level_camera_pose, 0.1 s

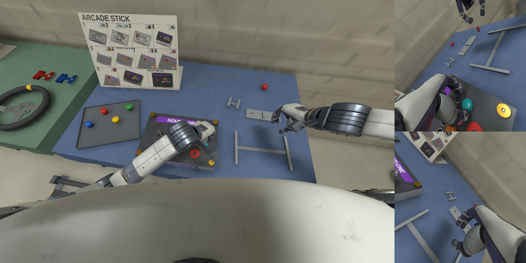R 320 486 286, 0 100 0, -20 0 98, 32, tips 15 23 124, 24 70 125, 6 71 125, -10 40 66, -21 39 59. L 35 559 251, 0 100 0, -62 0 -79, 37, tips 14 -21 124, 23 -73 125, 6 -73 125, -10 -41 61, -22 -40 55. Base. Head -3 62. Camera 648, 0 88 47, 100 0 0
R580621322500600500480500598032t500500500i500500500m500500500r500500500l500500500 L509640313500600500438500421037t500500500i500500500m500500500r500500500l500500500 B500500500 E500500

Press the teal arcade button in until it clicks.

Rm500500499 L512641317500600500438500422037t501501501m500501500r500500502l500500501
